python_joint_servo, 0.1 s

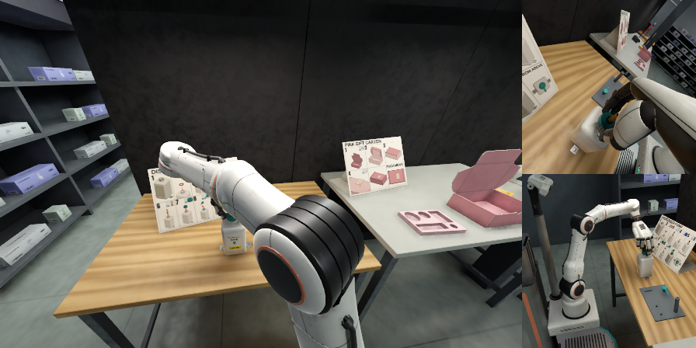R joints -35 14 85 -75 119 75, 551 180 923, 3 0 -100, 19 -98 1, 35, tips 22 38 176, 34 93 178, 9 96 178, -15 61 80, -31 59 73. Torso joints 280. Base. Camera 32 144 1374, 87 -13 -48, -14 -99 0
arm.servo_j([-0.612, 0.240, 1.477, -1.306, 2.075, 1.314])
arm.gripper.move(0.035)
arm.move_thumb(0.022, 0.038, 0.176)
arm.move_index(0.034, 0.093, 0.178)
arm.move_middle(0.009, 0.096, 0.178)
arm.move_ring(-0.015, 0.061, 0.080)
arm.move_little(-0.031, 0.059, 0.073)
torso.move(0.280)
base.move(0.000, 0.000, 0.000)

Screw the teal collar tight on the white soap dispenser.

arm.servo_j([-0.575, 0.383, 1.282, -1.442, 2.437, 1.305])
arm.gripper.move(0.021)
arm.move_thumb(0.023, 0.055, 0.172)
arm.move_index(0.033, 0.083, 0.176)
arm.move_middle(0.009, 0.086, 0.175)
arm.move_ring(-0.015, 0.061, 0.079)
arm.move_little(-0.030, 0.059, 0.073)
